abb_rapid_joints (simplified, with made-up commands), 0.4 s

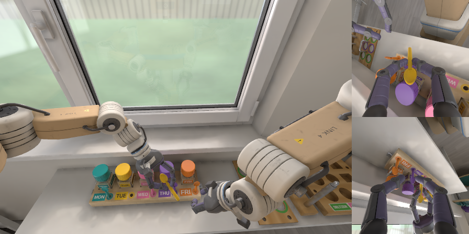R joints 100 12 -112 133 -61 -34 68, 315 -63 167, 34 32 -88, -73 68 -4, 22, tips 0 -20 146, 0 19 146. L joints 85 22 -99 88 -55 23 93, 353 44 155, -27 -53 -80, -45 81 -38, 6, tips 0 11 146, 0 -12 146. Torso joints 530. Base. Camera 107 5 652, 79 4 -61, 5 -100 0
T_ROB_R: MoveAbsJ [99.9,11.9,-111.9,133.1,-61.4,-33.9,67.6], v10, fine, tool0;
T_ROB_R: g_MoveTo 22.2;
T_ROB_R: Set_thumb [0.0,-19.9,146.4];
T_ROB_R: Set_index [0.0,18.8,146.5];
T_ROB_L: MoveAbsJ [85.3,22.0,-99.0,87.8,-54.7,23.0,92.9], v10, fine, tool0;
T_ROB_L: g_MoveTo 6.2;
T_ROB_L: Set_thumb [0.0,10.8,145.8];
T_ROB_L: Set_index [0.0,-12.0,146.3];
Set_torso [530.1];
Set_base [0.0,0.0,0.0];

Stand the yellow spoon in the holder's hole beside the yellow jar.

T_ROB_R: MoveAbsJ [107.6,25.3,-111.7,134.5,-62.7,-13.1,76.3], v200, fine, tool0;
T_ROB_R: g_MoveTo 59.5;
T_ROB_R: Set_thumb [0.0,-38.6,146.3];
T_ROB_R: Set_index [0.0,38.0,146.4];
T_ROB_L: MoveAbsJ [95.5,28.4,-105.2,113.9,-64.0,-2.4,90.1], v300, fine, tool0;
T_ROB_L: g_MoveTo 0.0;
T_ROB_L: Set_thumb [0.0,-2.7,139.3];
T_ROB_L: Set_index [0.0,7.9,137.0];
